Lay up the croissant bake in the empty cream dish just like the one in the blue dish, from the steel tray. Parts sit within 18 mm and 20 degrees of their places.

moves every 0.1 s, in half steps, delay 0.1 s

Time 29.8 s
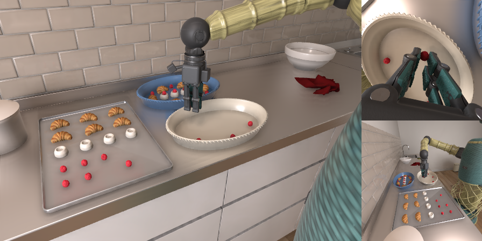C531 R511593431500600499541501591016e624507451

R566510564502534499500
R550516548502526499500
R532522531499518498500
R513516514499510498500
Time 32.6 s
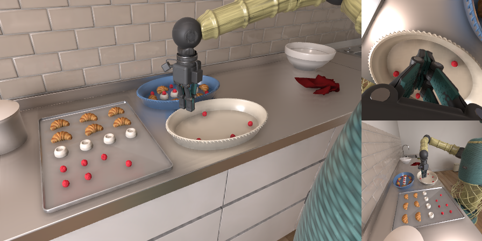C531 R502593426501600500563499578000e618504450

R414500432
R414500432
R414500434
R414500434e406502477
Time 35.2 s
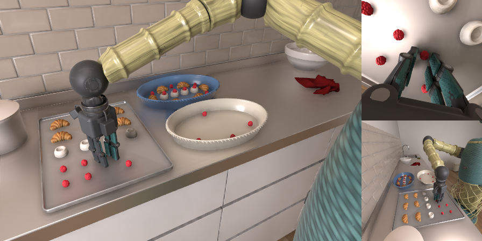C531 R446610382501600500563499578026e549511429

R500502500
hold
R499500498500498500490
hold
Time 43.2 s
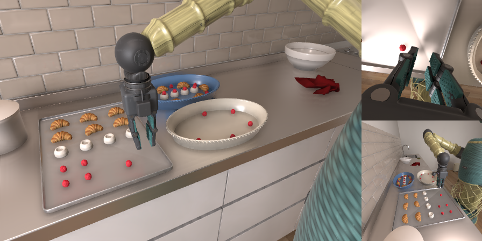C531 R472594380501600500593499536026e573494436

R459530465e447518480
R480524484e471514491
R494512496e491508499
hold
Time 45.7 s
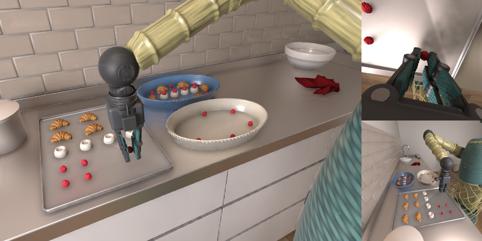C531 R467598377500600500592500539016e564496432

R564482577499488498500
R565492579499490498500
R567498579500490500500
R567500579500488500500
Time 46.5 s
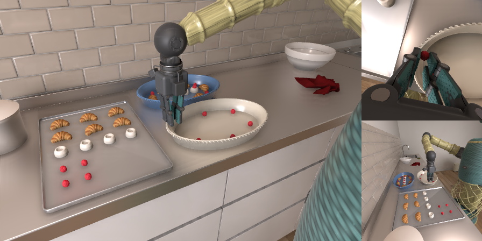C531 R494593411500600500584500554016e603499447

R545518550501492497500
R525520530501494497500
R509514514
hold
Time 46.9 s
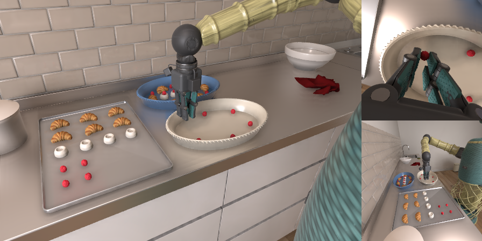C531 R504597422500600500581500559016e615503450

hold
R499500498
hold
R499508498
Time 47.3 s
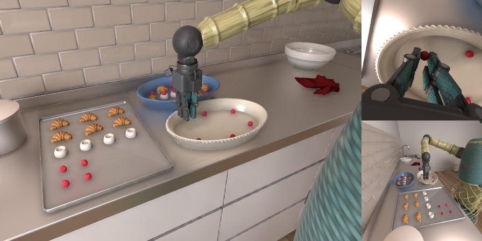C531 R504597423500600500580500559016e615503450

R499530498
R499550498
R498554501
R500542500
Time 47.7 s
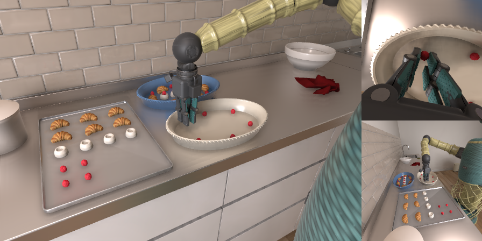C531 R504603423500600500580499559016e613506451

R500522500e500518506
R499508498501500502506e504512505
hold
R500500500500500500500
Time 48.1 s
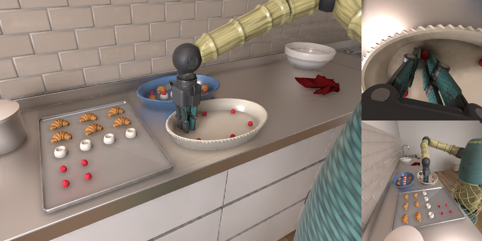C531 R504609423500600500580500559019e612509452

hold
R500492500
R499468498
R493444498500496500500
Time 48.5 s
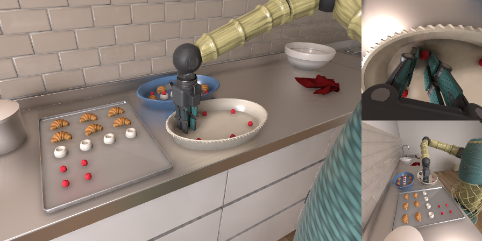C531 R504609423500600500580500559022e613509452

R473428494500488500500
R447432493500478500522
R418454490499468498500
R401476487499462498500
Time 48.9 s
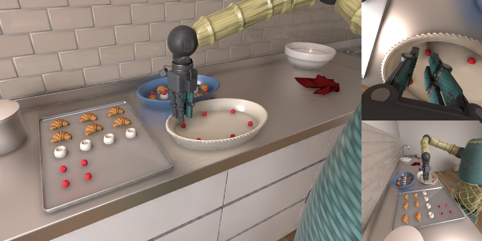C531 R498595422500600500575500566027e610503450

R392490486500460500500e399516488
R394498485500460500500e403522487
R394500487501460502500e401524483
R392500486501462502500
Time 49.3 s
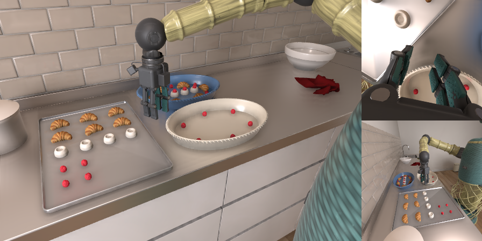C531 R476592419501600500553500585044e589505447

R390502487501462502500
R390502487501460502500
R394502487500460500500
R394500485500460500500
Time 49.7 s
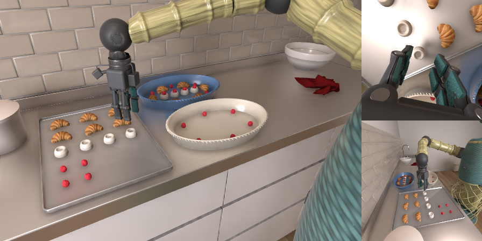C531 R453592416501600500526500596044e568510441

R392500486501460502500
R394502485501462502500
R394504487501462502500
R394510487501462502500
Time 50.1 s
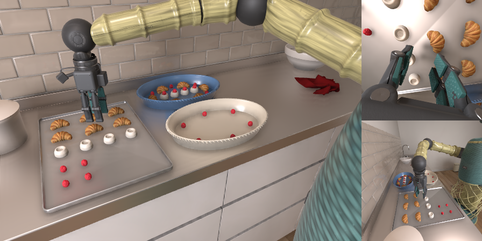C531 R430592413501600499497501600044e547517431

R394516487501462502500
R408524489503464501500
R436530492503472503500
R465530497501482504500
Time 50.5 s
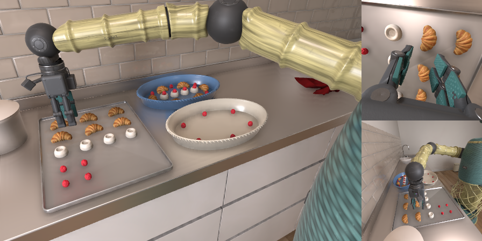C531 R408595410501600499469501595044e528526416

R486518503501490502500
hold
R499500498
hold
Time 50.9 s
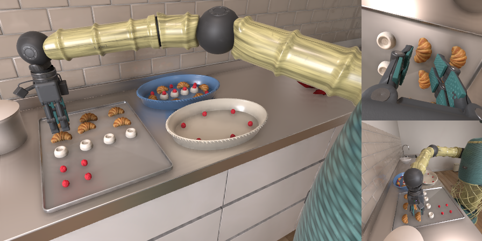C531 R404599409500600500461500592044e523530412

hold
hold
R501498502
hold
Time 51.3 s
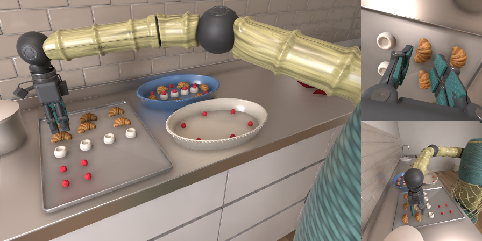C531 R404599409500600500461500592044e523530412

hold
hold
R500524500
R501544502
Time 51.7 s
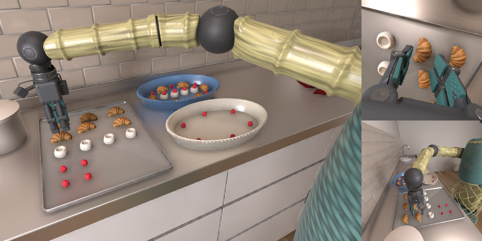C531 R404599410500600500461500592044e524530412

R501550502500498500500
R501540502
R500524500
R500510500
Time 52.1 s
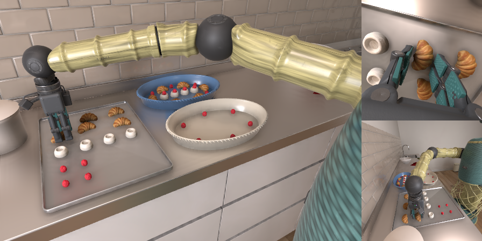C531 R404609410500600500460500592044e523535413

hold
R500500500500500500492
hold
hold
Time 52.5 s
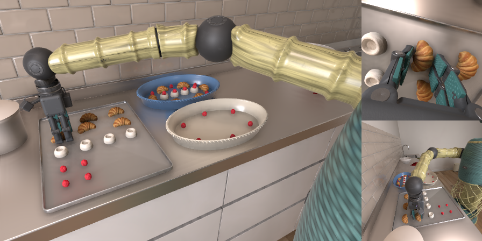C531 R404610410500600500460500592038e523536413

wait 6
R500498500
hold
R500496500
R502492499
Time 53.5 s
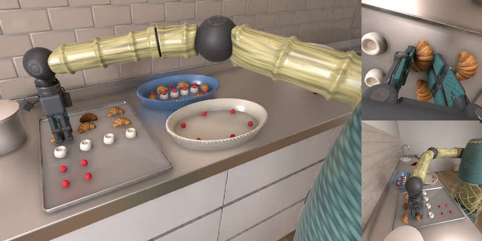C531 R404609410500600500460500592036e523536413

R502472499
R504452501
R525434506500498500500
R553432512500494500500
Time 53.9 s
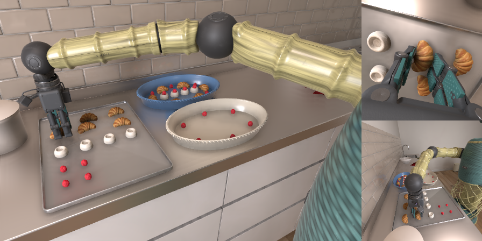C531 R404604410500600500460500592036e524533413

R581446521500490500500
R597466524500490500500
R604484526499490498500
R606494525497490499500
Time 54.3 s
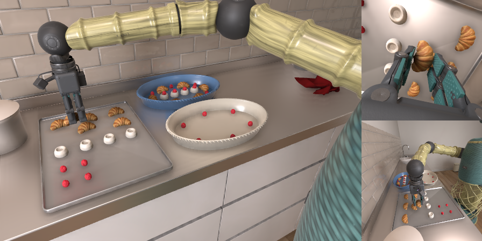C531 R419593414499600501455499589036e539523425

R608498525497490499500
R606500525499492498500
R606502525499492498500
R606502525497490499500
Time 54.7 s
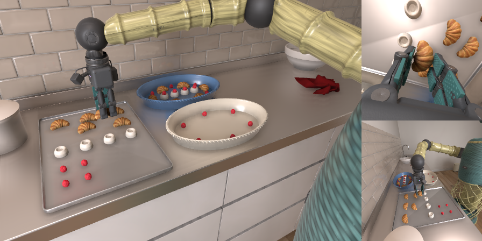C531 R442592419499600501449499586036e560518439

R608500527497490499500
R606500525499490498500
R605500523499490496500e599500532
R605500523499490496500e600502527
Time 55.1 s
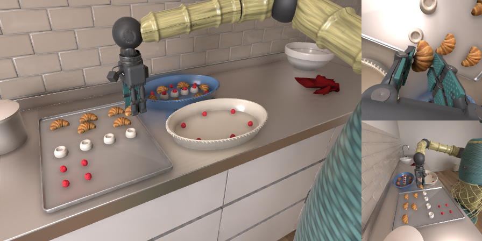C531 R464592425499600501443499582036e581516448

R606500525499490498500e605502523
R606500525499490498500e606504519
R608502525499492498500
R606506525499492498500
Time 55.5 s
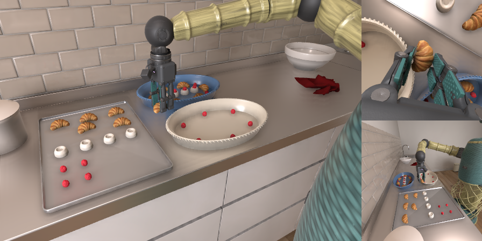C531 R486592431499600501437499577036e603516453

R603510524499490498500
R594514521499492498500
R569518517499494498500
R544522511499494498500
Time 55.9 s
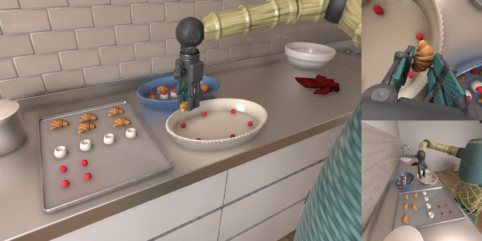C531 R508594436499600501432499573036e625518455

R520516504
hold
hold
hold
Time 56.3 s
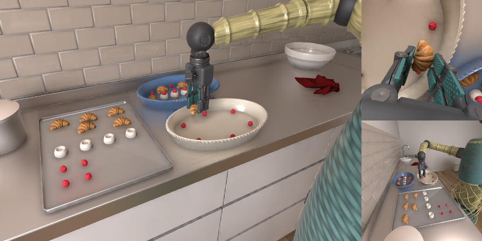C531 R514597437500600500430500571036e631520455

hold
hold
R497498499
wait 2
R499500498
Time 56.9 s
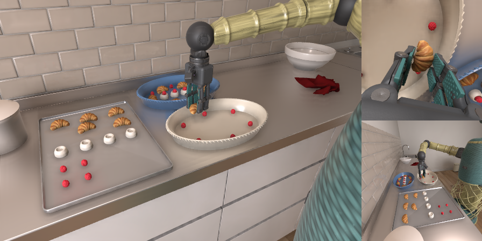C531 R514597437500600500430500571036e631519455

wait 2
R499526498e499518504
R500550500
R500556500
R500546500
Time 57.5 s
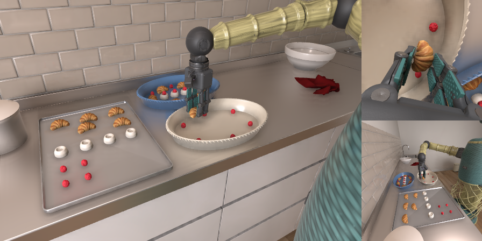C531 R514602437500600500430500571036e630522456

R499528498
R499512498500500500504
hold
R500496500
